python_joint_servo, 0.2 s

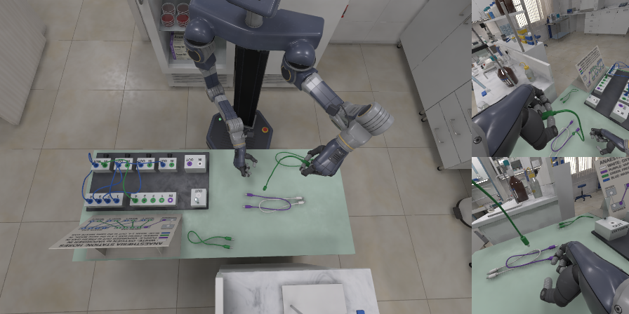R joints -74 13 36 96 -14 -46 71, 471 144 824, 21 76 -62, 96 -26 0, 16, tips 17 25 106, 17 69 108, 6 43 74, -10 40 66, -22 39 60. L joints 44 100 -30 58 84 -106 15, 546 279 1233, -8 -39 -92, -98 21 0, 2, tips 17 -34 106, 20 -57 107, 6 -45 63, -10 -43 56, -22 -42 51. Torso joints 511. Base. Camera 857 102 1963, -36 -5 -93, -24 97 4
right.servo_j([-1.291, 0.232, 0.635, 1.678, -0.250, -0.808, 1.241])
right.gripper.move(0.016)
right.move_thumb(0.017, 0.025, 0.106)
right.move_index(0.017, 0.069, 0.108)
right.move_middle(0.006, 0.043, 0.074)
right.move_ring(-0.010, 0.040, 0.066)
right.move_little(-0.022, 0.039, 0.060)
left.servo_j([0.767, 1.750, -0.529, 1.016, 1.463, -1.848, 0.265])
left.gripper.move(0.002)
left.move_thumb(0.017, -0.034, 0.106)
left.move_index(0.020, -0.057, 0.107)
left.move_middle(0.006, -0.045, 0.063)
left.move_ring(-0.010, -0.043, 0.056)
left.move_little(-0.022, -0.042, 0.051)
torso.move(0.511)
base.move(0.000, 0.000, 0.000)

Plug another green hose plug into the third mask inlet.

right.servo_j([-1.300, 0.197, 0.636, 1.711, -0.236, -0.817, 1.252])
right.move_little(-0.021, 0.039, 0.060)
left.servo_j([0.861, 1.718, -0.591, 1.161, 1.578, -1.815, 0.341])
left.gripper.move(0.000)
left.move_thumb(0.019, -0.041, 0.102)
left.move_index(0.020, -0.049, 0.103)
left.move_ring(-0.010, -0.044, 0.056)
left.move_little(-0.021, -0.042, 0.051)
torso.move(0.513)
